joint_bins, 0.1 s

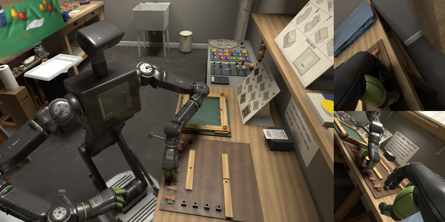R joints 40 77 -58 105 147 -52 -89, 384 -222 151, 8 50 -86, 14 85 51, 36, tips 15 22 124, 24 72 125, 6 72 125, -10 40 66, -22 39 59. L joints 58 46 -92 123 36 -50 36, 357 60 28, 0 0 -100, -60 80 0, 18, tips 15 -24 124, 15 -70 125, 6 -43 75, -10 -40 66, -22 -39 59. Torso joints 443. Base. Camera 840 -385 926, -57 54 -61, 70 71 -3

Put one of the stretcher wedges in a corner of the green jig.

128 128 128 128 128 128 128 95 128 128 128 128 128 128 128 128 128 128 128 128 128 128 128 129 128 128 127 129 128 127 48 128 128 128 128 128 128 128 128 128 128 128 128 128 128 128 128 128 128 128
